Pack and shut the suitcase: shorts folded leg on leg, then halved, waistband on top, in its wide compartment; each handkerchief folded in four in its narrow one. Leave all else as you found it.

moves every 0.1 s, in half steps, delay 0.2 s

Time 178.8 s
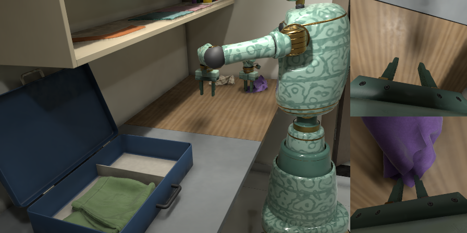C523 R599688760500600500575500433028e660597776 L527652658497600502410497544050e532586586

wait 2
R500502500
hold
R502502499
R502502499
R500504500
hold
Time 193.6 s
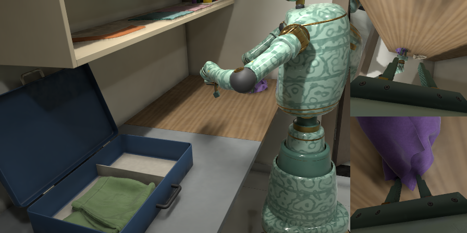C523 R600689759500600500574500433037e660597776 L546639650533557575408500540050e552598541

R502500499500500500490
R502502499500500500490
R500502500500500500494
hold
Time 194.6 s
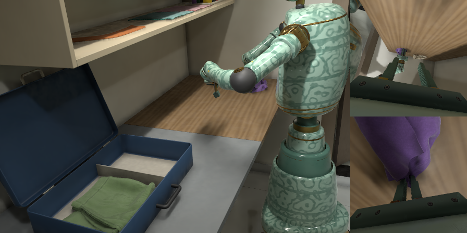C523 R600689759500600500574500433012e660597776 L546639650533557575408500540050e552598541

hold
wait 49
R500492500
R500482500
R500468496500500500495
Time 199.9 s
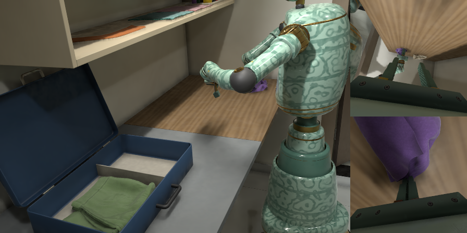C523 R600689759500600500574500433002e661597776 L546639650533557575408500540050e552598541

R498454490
R494442483
R491438482
R494460487
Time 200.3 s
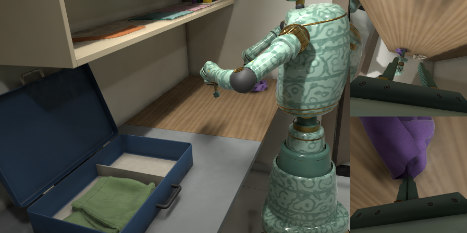C523 R600681758500600501574501433002e662593777 L546639650533557575408500540050e552598541

R500486496
hold
R500500500
hold
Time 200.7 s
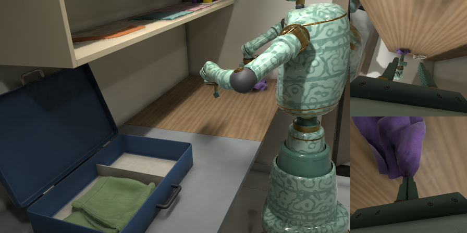C523 R599674756500600501574500433002e663592777 L546639650533557575408500540050e552598541

hold
hold
hold
hold
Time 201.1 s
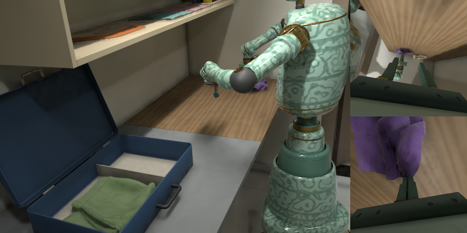C523 R599674756500600500574500433002e662592777 L546639650533558575408500540050e552598541

hold
R490468478498498501500
R477438460498496501500
R472424451500494500500
R472424449499494498500
R472426451499496498500
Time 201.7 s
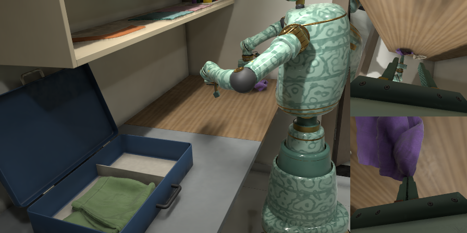C523 R594661747499600500577501436002e659590777 L546639650533557575408500540050e552598541

R473426453499496498500
R472426451500494500500
R472426451498494501500e448466494
R472426451496494502500
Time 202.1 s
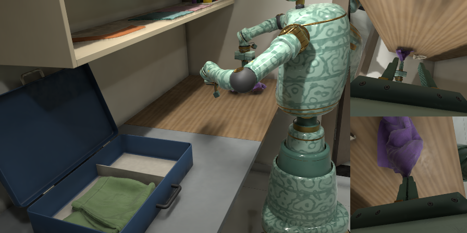C523 R589648739500600500578500438002e650585777 L546639650533558575408500540050e552598541

R475426452495494503500
R477424451495494503500
R477424451495494503500
R477424451495492503500
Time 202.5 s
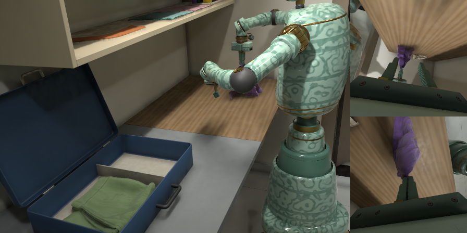C523 R583631728498600497581500442002e640577776 L546639650533558575408500540050e552598541

R477424451495492503500
R477424451495492503500
R476426454495494504500
R478430459494492505500
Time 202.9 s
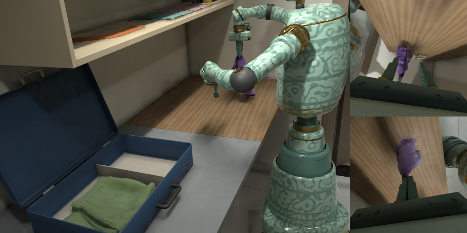C523 R578615718496600494584500446002e631568772 L546639650533558575408500540050e552598541

R483434468493492503500
R484436472493490503500
R484438472491490504500
R485438469491490504500
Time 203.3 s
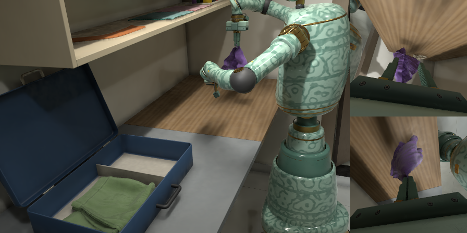C523 R573601710494599489587500451002e626560768 L546639650533558575408500540050e552598541

R486442471493492503500
R491464482
R497486495
hold
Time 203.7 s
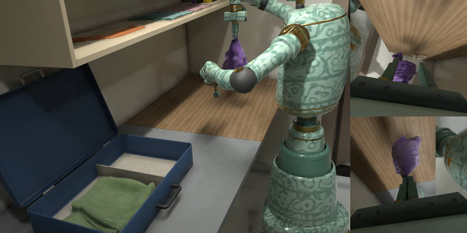C523 R570590705493598484590500456002e623554765 L546639650533557575408500540050e552598541

hold
hold
hold
R500500500500498500500
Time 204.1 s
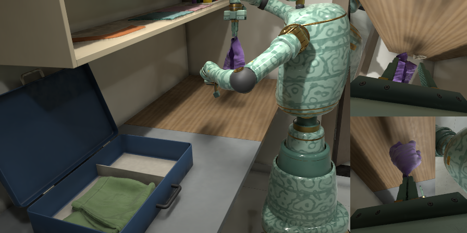C523 R570589705493598484590500456002e623554765 L546639650533557575408500540050e552598541

hold
hold
hold
hold
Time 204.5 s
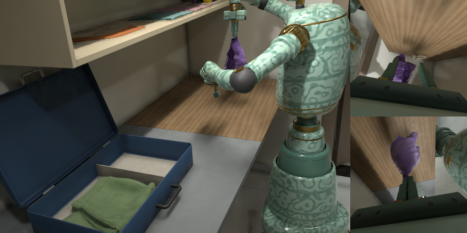C523 R570589705493598484590500457002e623554765 L546639650533558575408500540050e552598541

hold
hold
hold
hold
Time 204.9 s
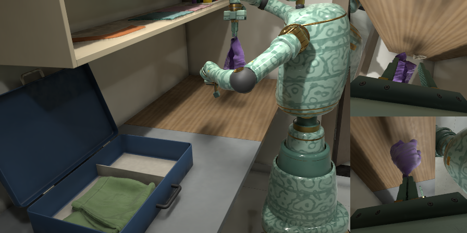C523 R570589705493598484590500457002e623554765 L546639650533558575408500540050e552598541

hold
hold
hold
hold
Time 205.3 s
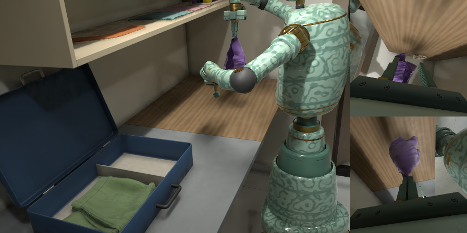C523 R570589705493598484590500457002e623554765 L546639650533557575408500540050e552598541

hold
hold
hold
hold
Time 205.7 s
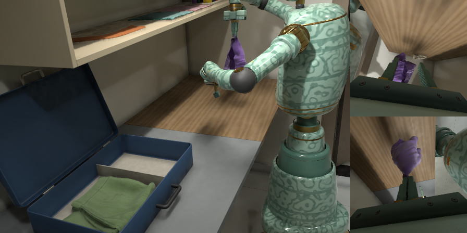C523 R570589705493598484590500457002e623554765 L546639650533557575408500540050e552598541

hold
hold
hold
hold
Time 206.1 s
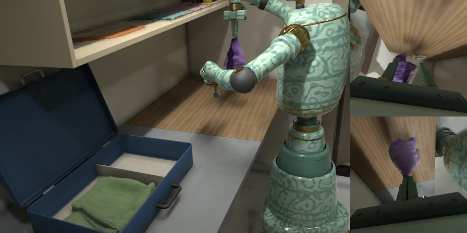C523 R570589705493598484590500457002e623554765 L546639650533557575408500540050e552598541

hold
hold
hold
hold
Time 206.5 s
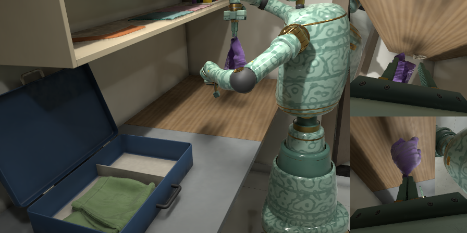C523 R570589705493598484590500457002e623554765 L546639650533557575408500540050e552598541

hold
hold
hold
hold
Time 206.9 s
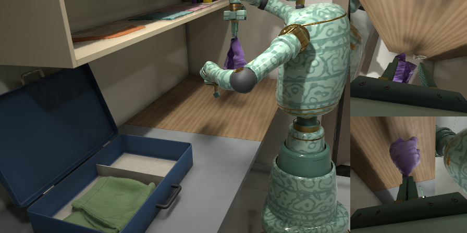C523 R570589705493598484590500457002e623554765 L546639650533557575408500540050e552598541

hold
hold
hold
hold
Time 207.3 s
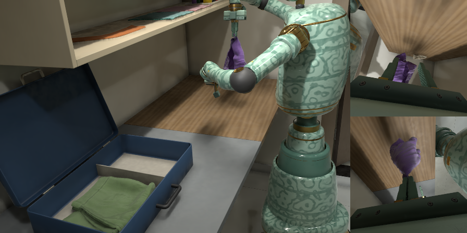C523 R570589705493598484590500457002e623554765 L546639650533557575408500540050e552598541

L527500525502488499490
L553500552506478499500
L565498562508474498500
L564496560508472498500
